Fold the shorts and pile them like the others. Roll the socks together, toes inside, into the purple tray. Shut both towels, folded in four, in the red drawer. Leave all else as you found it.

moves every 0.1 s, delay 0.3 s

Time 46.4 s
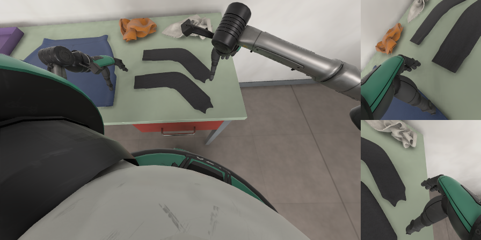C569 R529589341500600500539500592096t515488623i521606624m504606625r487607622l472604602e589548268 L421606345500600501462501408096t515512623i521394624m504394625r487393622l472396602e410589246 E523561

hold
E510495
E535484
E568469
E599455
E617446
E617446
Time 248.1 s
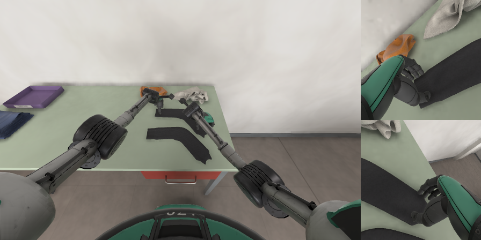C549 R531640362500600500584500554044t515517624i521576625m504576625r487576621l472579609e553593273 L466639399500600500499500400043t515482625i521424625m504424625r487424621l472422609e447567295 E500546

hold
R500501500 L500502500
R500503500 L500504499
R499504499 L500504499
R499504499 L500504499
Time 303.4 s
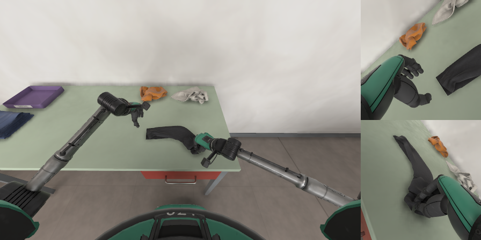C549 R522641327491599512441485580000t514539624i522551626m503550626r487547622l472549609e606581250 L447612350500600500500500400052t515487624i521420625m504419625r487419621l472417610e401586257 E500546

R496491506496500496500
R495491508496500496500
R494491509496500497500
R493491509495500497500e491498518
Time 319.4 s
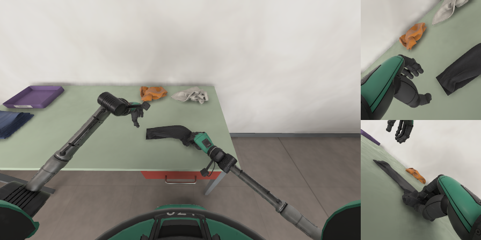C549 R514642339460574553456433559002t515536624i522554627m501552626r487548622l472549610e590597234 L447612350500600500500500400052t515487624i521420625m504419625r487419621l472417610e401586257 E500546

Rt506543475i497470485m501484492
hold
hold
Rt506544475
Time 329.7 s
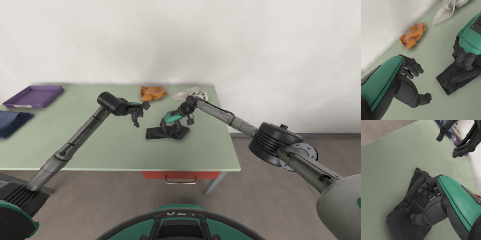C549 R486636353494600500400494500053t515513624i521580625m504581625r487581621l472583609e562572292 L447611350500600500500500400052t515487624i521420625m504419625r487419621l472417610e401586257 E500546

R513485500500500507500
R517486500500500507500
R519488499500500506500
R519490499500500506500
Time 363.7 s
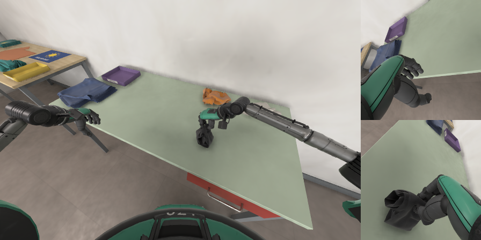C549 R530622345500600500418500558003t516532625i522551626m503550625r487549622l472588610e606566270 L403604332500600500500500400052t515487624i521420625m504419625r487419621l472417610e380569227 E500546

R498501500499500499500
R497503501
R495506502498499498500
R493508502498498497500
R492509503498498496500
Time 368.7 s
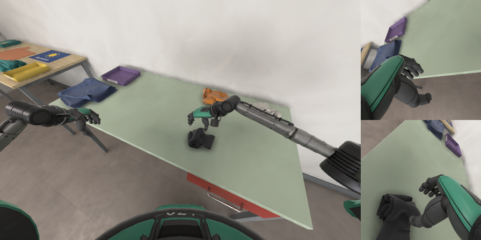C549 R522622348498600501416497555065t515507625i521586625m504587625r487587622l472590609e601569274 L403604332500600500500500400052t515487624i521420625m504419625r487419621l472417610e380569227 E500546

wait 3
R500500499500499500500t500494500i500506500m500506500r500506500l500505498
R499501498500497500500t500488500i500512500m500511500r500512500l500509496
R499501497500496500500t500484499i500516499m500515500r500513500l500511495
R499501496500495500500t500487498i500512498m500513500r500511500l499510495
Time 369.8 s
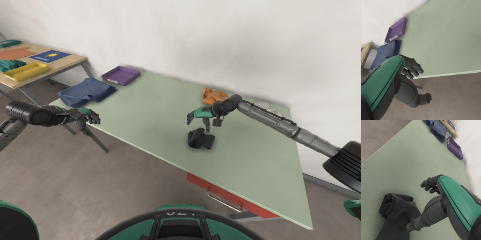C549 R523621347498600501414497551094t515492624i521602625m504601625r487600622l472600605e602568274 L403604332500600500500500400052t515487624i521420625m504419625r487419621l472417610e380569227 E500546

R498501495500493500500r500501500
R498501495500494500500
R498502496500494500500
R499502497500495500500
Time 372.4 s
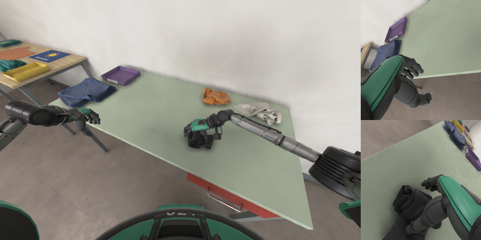C549 R521639342498600501405498531096t515488623i521606624m504606625r487607622l472604602e597574274 L403604332500600500500500400052t515487624i521420625m504419625r487419621l472417610e380569227 E500546

hold
Rt500507501i500495501m500498500r500498500l500499501
Rt500512501i500489501m500493500r500492500l500495503
Rt500516501i500485501m500488500r500488500l500491505
R500500500500500501500t500514500i500487500m500488500r500490499
Rt500513500i500488500m500488500r500489500l501493503
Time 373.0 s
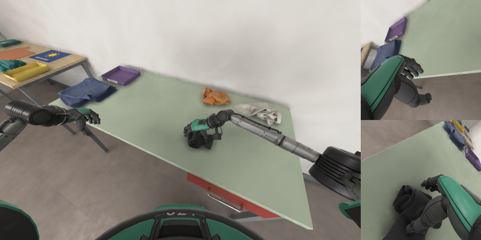C549 R521639342498600501405498531096t515492624i521602625m504605625r487606622l472604602e597574274 L403604332500600500500500400052t515487624i521420625m504419625r487419621l472417610e380569227 E500546

Rt500513500i500488500m500488500r500488500l501491503
Rt500513500i500488500m500488500r500488500l500490502
Rt500512500i500488500m500488500r500488500l500489501
R500499500501500501500t500509500i500488500m500488500r500488500l500488500
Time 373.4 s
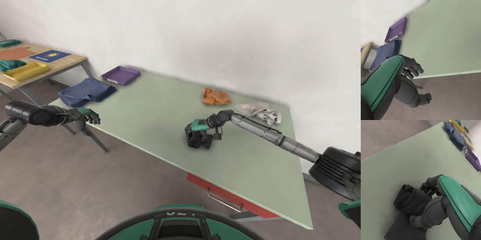C549 R521639343497600501405497531062t515510624i521584625m504589625r487590622l472593608e597574273 L403604332500600500500500400052t515487624i521420625m504419625r487419621l472417610e380569227 E500546

Rt500508500i500490500m500488500r500488500l500489500
Rt500507500i500495500m500489500r500488500l500489500
R500500499t500502500i500497500m500495500r500494500l500495500
R500500499500500501500t500503500m500497500r500496500l500495500
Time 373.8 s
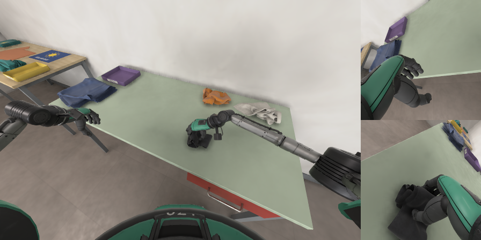C549 R521639343497600501405496531033t515523624i521569626m504573625r487574622l473578609e597574273 L403604332500600500500500400052t515487624i521420625m504419625r487419621l472417610e380569227 E500546

Rt501507498i500495499m500498499r500494500l500492500
R501500500500500501500t502523493i500487496m500493498r500493500l500491500
Rt503531487i499482493m500490496
R500499500500500501500t502521492i499488496m500493498r500497500l500496500
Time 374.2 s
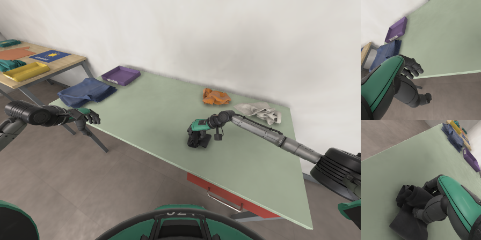C549 R521639342496600502405496531024t515527624i521565626m504566625r487566622l472570609e597574273 L403604332500600500500500400052t515487624i521420625m504419625r487419621l472417610e380569227 E500546

Rt501513495i500491497m500497499r500497500
R500500500500500501500t501508498i500494499m500498500l500498500
R500500500501500501500t501505499i500495499r500497499l500498500
R501500500501500501500t500503499i500496499m500499500r500497499
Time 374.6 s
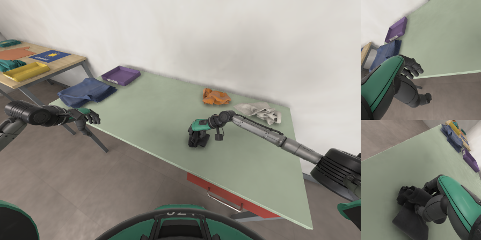C549 R521639342495600502405495531009t515536622i520560624m504560624r487560622l472561609e597574272 L403604332500600500500500400052t515487624i521420625m504419625r487419621l472417610e380569227 E500546

R501499500501500502500t500502500i500496500l500498500
Rt500501500i500497500
R500500500500500501500t500501500i500498500m500500501
R500500499500500502500t500501500m500499501r500498500
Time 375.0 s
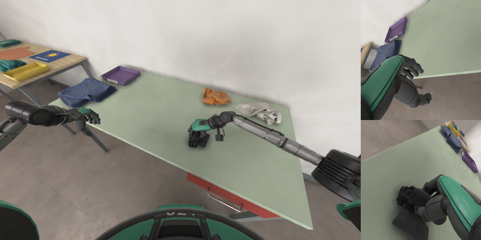C549 R521639342493600502405493531011t516534623i521560625m504560624r487557622l472558609e598575272 L403604332500600500500500400052t515487624i521420625m504419625r487419621l472417610e380569227 E500546

hold
R501500500501500502500l501499500
R501500500501500502500
R501500500501500503500
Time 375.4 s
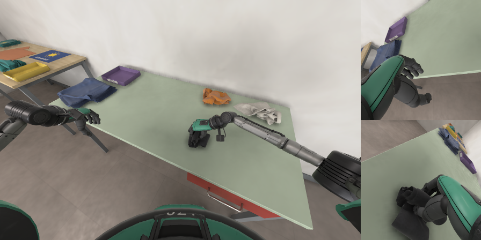C549 R521639342491600503405490531013t515532624i521560626m504561625r487556622l472557609e598575271 L403604332500600500500500400052t515487624i521420625m504419625r487419621l472417610e380569227 E500546

R501499500501500503500
R501500500501500503500t500501500r501499500
R500500499501500503500
hold
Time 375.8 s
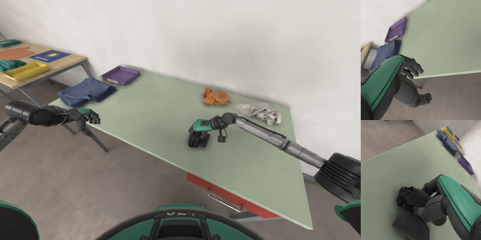C549 R521639342488599504406487531013t516531624i521560626m504560625r487555622l473556609e599576270 L403604332500600500500500400052t515487624i521420625m504419625r487419621l472417610e380569227 E500546

R500499500500500501500l500499500
hold
hold
R500500500
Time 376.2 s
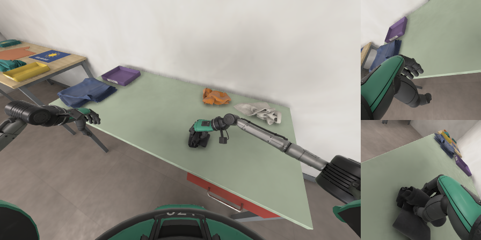C549 R521639342484599505406483531014t516531625i521560626m504560625r488554622l473556609e599576269 L403604332500600500500500400052t515487624i521420625m504419625r487419621l472417610e380569227 E500546

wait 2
R500496500
R500492500
R500486500
R500483500
R500480500i500498500r500499500
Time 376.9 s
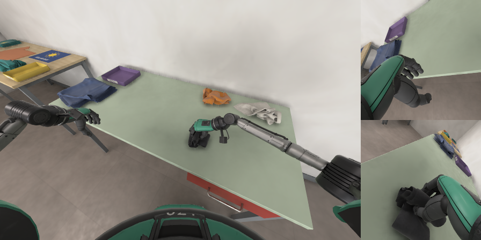C549 R521638342484599505406483531014t516531625i521560626m504560625r488554622l473555609e599576269 L403604332500600500500500400052t515487624i521420625m504419625r487419621l472417610e380569227 E500546

R500479499499500499500
R500479500
R500480500t499503500m500499500e505489504
R500480500i500498499
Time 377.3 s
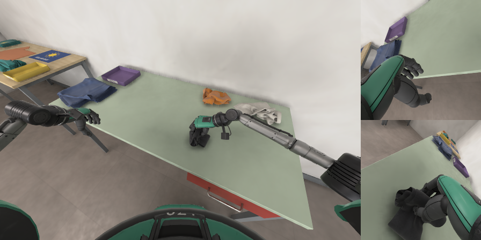C549 R521631342484599505406483531014t516531625i521559626m504560625r488554622l473555609e601574269 L403604332500600500500500400052t515487624i521420625m504419625r487419621l472417610e380569227 E500546

R500479500500500499500r500499500
R500479500t500504499i500497499m500498499r500498499l500499500
R500478500
R500479500
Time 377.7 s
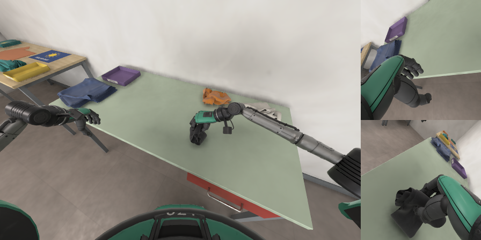C549 R521622342485599505406484531013t515531625i521559626m504559626r488554622l473555609e603570270 L403604332500600500500500400052t515487624i521420625m504419625r487419621l472417610e380569227 E500546

R500479500499500499500r500499500
R500481500
R500483500
R500487500
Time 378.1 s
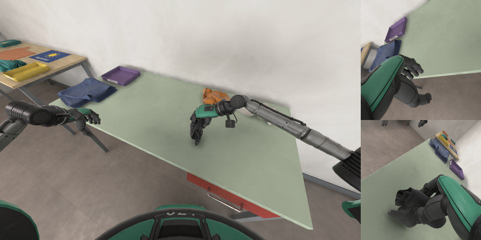C549 R521613342486599505406485531012t515531625i521559626m504558625r488553621l473554609e605567271 L403604332500600500500500400052t515487624i521420625m504419625r487419621l472417610e380569227 E500546

R500491500
R500495500
hold
hold
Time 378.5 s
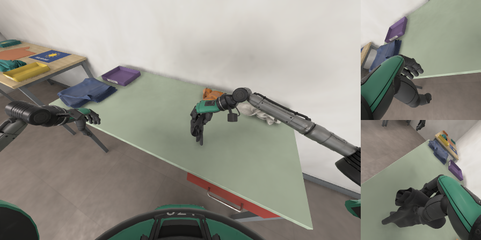C549 R521608342486599504406486531012t516531625i521558626m504558625r488552622l473554609e605565272 L403604332500600500500500400052t515487624i521420625m504419625r487419621l472417610e380569227 E500546

hold
hold
hold
hold
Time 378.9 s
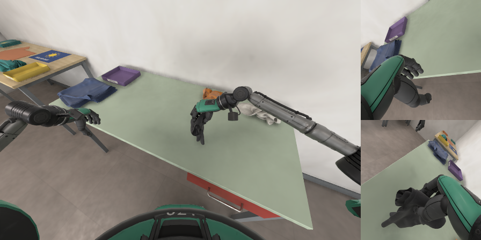C549 R521606342486599504406486531012t516531625i521558626m504558625r488552622l473554609e605564272 L403604332500600500500500400052t515487624i521420625m504419625r487419621l472417610e380569227 E500546

hold
hold
hold
hold
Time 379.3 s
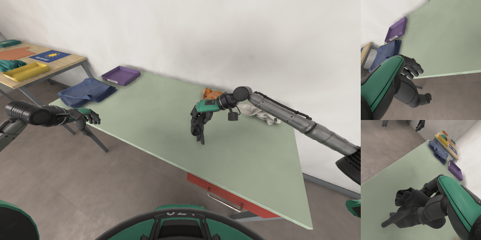C549 R521606342486599504406486531012t516531625i521558626m504558625r488552622l473554609e605564272 L403604332500600500500500400052t515487624i521420625m504419625r487419621l472417610e380569227 E500546

hold
hold
hold
hold
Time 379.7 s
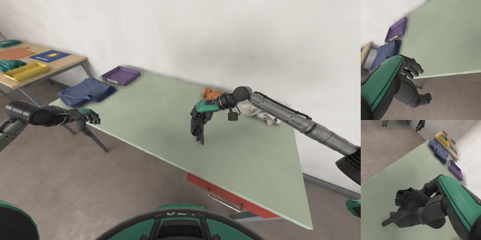C549 R521606342486599504406486531012t516531625i521558626m504558625r488552622l473554609e605564272 L403604332500600500500500400052t515487624i521420625m504419625r487419621l472417610e380569227 E500546

R504494500
R509488500
R514480501
R518474501
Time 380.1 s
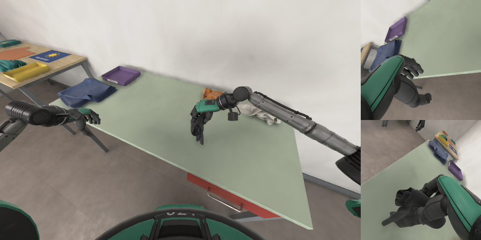C549 R521606342486599504406486531012t516531625i521558626m504558625r488552622l473554609e605564272 L403604332500600500500500400052t515487624i521420625m504419625r487419621l472417610e380569227 E500546

R522472501
R523474500
R524478500
R525483500
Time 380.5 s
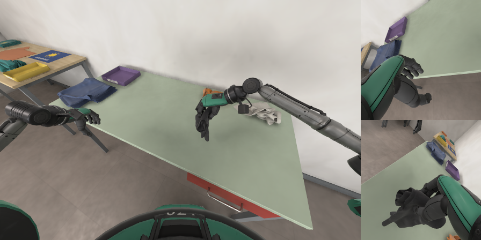C549 R527597343486599504406486531012t516531625i521558626m504558625r488552622l473554609e608561271 L403604332500600500500500400052t515487624i521420625m504419625r487419621l472417610e380569227 E500546

R526489500500502499500
R527493500500504499500
R528495499500504500500
R528495499500505500500
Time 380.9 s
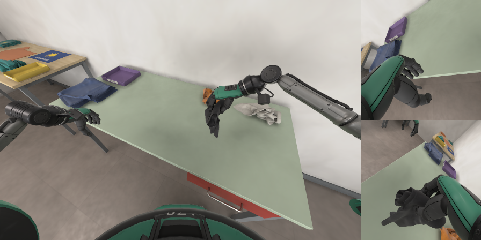C549 R538589343486599505406485532012t516531625i521558626m504558625r488552622l473554609e613557267 L403604332500600500500500400052t515487624i521420625m504419625r487419621l472417610e380569227 E500546

R528495499500505500500e511487486
R528495499499505500500
R529496499499505500500
R530496499500505500500
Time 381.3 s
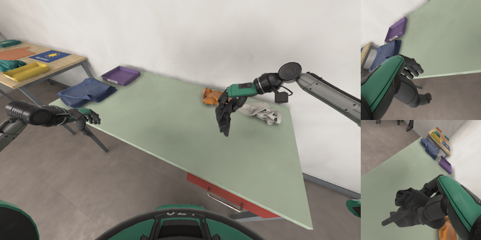C549 R549587342487599506409486538012t515531625i521558626m504558625r488552622l473554609e617553261 L403604332500600500500500400052t515487624i521420625m504419625r487419621l472417610e380569227 E500546

R531496499500505500500
R531496498500505500500
R531497498500505499500
R531497498500505499500
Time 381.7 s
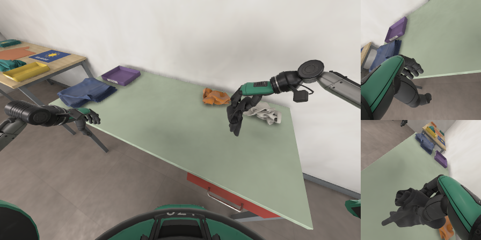C549 R562585342487599507412486544012t515531625i521558626m504558625r488552622l473554609e621548255 L403604332500600500500500400052t515487624i521420625m504419625r487419621l472417610e380569227 E500546

R532497498499505500500
R533497498500505500500
R533497497500505500500
R534498497500505500500
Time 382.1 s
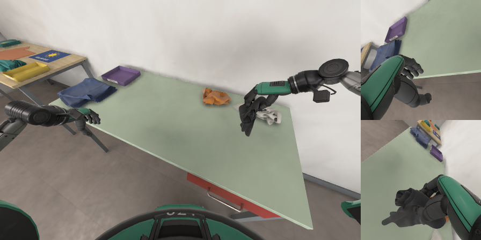C549 R575584341488599507415486551012t515531625i521558626m504558625r488552622l473554609e624543248 L403604332500600500500500400052t515487624i521420625m504419625r487419621l472417610e380569227 E500546

R535498497500505500500
R535498497500505500500
R535498497500505500500
R536498497499505499500
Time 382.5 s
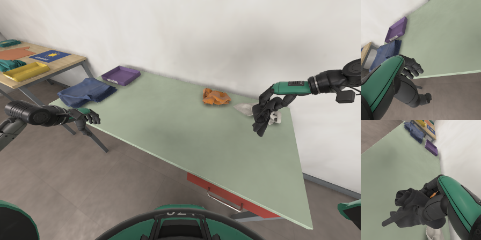C549 R589583340488599508419486557012t515531625i521558626m504558625r488552622l473554609e626539243 L403604332500600500500500400052t515487624i521420625m504419625r487419621l472417610e380569227 E500546

R537498496499506499500
R537498496500506500500
R538499496500505500500
R539499496500505500500
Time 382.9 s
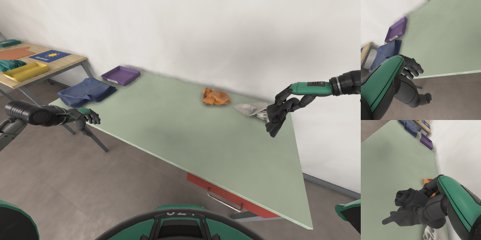C549 R604582339489599509423486563012t515531625i521558626m504558625r488552622l473554609e627535239 L403604332500600500500500400052t515487624i521420625m504419625r487419621l472417610e380569227 E500546

R539499496500505500500
R539500495500505499500
R536500495500504499500
R533499496500504499500
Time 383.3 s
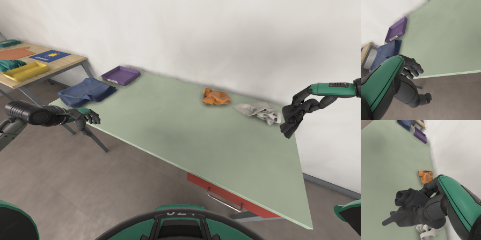C549 R620581337490599510429486569012t515531625i521558626m504558625r488552622l473554609e627533237 L403604332500600500500500400052t515487624i521420625m504419625r487419621l472417610e380569227 E500546

R525499497500503500500
R518500498500502500500
R510500499
hold
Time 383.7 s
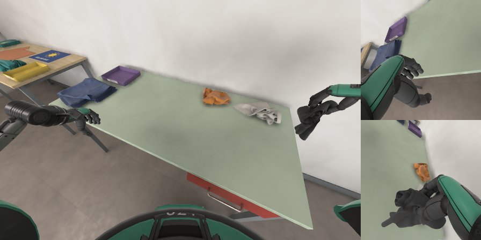C549 R635581335491599511433486573012t515531625i521558626m504558625r488552622l473554609e627533237 L403604332500600500500500400052t515487624i521420625m504419625r487419621l472417610e380569227 E500546

hold
hold
B501501501
B506506503
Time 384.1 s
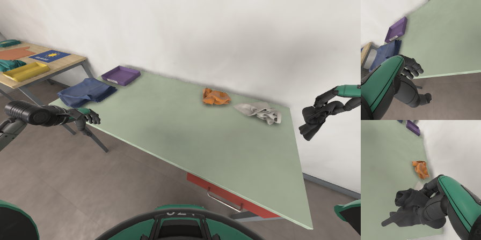C549 R639581334491599511434486574012t515531625i521558626m504558625r488552622l473554609e627535238 L403604332500600500500500400052t515487624i521420625m504419625r487419621l472417610e380569227 E500546

B515515507
B524526511
B531534515
B536538517
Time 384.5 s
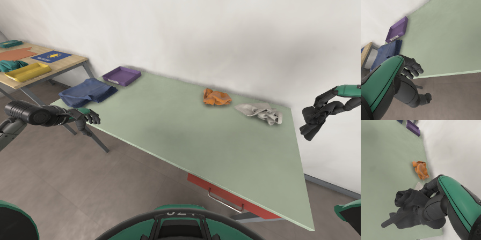C549 R638581335490599511434485573012t515531625i521558626m504558625r488552622l473554609e626535239 L402603333499600501500501400052t515487624i521420625m504419625r487419621l472417610e379569228 E500546

B538539518
B535537517
B530532514
B522524510
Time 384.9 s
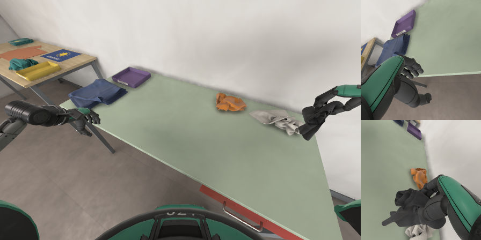C549 R639581334491599511434486574012t515531625i521558626m504558625r488552622l473554609e630534235 L403604332500600500500500400052t515487624i521420625m504419625r487419621l472417610e382569225 E500546

B513514506
hold
B502501501
hold
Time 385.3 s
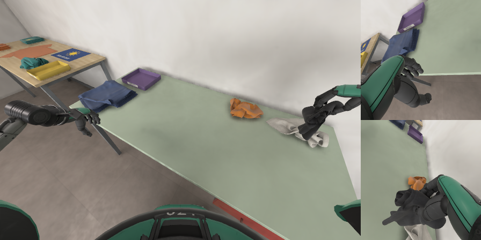C549 R639581334491599510434486574012t515531625i521558626m504558625r488552622l473554609e628534238 L403604332500600500500500400052t515487624i521420625m504419625r487419621l472417610e380569226 E500546

B502502501
B502503501
B503504502
B504504502
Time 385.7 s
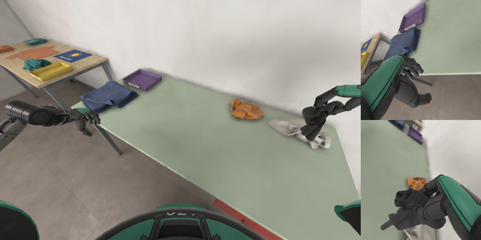C549 R638581334490599511434486574012t515531625i521558626m504558625r488552622l473554609e626535239 L402604332499600500500500400052t515487624i521420625m504419625r487419621l472417610e379569228 E500546

B505504502
B505504502
B505505502
B506506503
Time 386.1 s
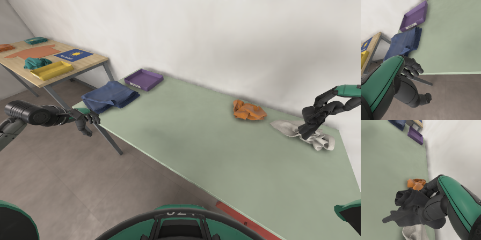C549 R638581334491599511434486574012t515531625i521558626m504558625r488552622l473554609e627535238 L403604332500600500500500400052t515487624i521420625m504419625r487419621l472417610e380569227 E500546

B506507503
B507508503
B507508503
B507507504
